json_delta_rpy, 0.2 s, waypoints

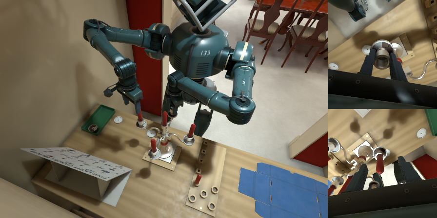R 426 -160 361, 0 0 -100, -31 -95 0, 66. L 272 -18 241, 4 1 -100, 66 75 3, 30. Base. Camera 840 176 961, -59 -26 -77, -41 91 1

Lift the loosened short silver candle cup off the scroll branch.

{"right": {"position": {"x": 0.4, "y": 0.0, "z": -0.2}}, "left": {"position": {"x": 0.3, "y": -0.9, "z": 0.0}, "rotation": {"roll": -1.5, "pitch": -0.2, "yaw": 29.0}, "grip": 0.19}, "base": {"forward": 0.1, "left": -0.1, "turn_left": 0.0}}
